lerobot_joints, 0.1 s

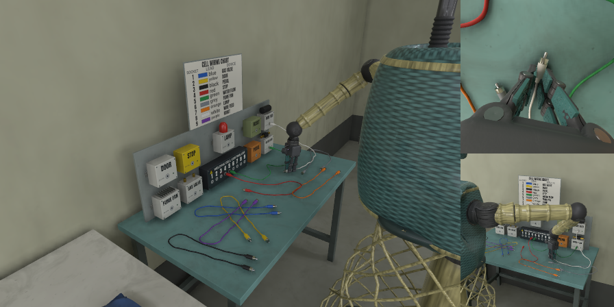R joints 96 61 47 104 -96 -50 -18, 649 -408 20, 2 5 -100, 88 -47 -1, 13. Torso joints 753. Base. Camera -26 971 775, 58 -71 -40, -79 -61 -3
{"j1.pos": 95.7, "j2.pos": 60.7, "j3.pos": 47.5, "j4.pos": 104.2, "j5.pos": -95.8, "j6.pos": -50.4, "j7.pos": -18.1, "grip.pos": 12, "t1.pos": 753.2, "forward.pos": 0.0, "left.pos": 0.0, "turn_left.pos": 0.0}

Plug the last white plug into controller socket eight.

{"j1.pos": 97.8, "j2.pos": 61.4, "j3.pos": 47.3, "j4.pos": 105.6, "j5.pos": -95.1, "j6.pos": -51.9, "j7.pos": -17.6, "grip.pos": 0, "t1.pos": 753.3, "forward.pos": 0.1, "left.pos": 0.0, "turn_left.pos": 0.0}
